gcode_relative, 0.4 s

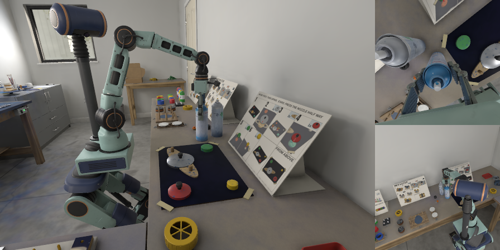R 481 46 964, 0 1 -100, -37 -93 -1, 64. Base. Camera 254 -898 1256, 15 93 -34, 99 -17 -3

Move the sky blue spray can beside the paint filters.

G91 G1 X-2.3 Y2.0 Z10.9 A0.0 B0.0 C-1.0 S54.2
